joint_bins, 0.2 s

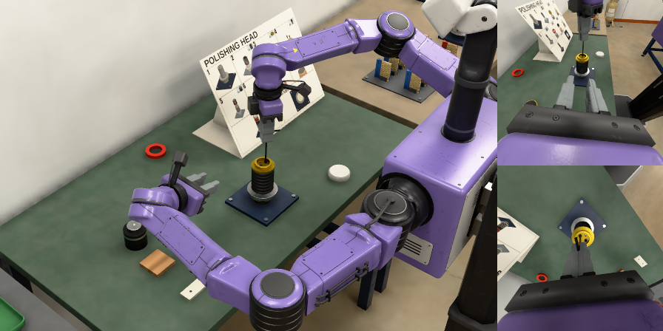R joints 111 5 81 76 77 108 162, 489 59 210, 0 -1 -100, -79 61 0, 3. L joints 95 87 84 99 132 86 -118, 470 303 229, 11 -92 -38, -99 -6 -16, 25. Torso joints 716. Base. Camera -302 1155 1215, 47 -61 -63, -79 -62 1

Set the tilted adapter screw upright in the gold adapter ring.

131 128 127 127 130 130 107 1 128 128 128 129 128 128 128 68 128 128 128 128
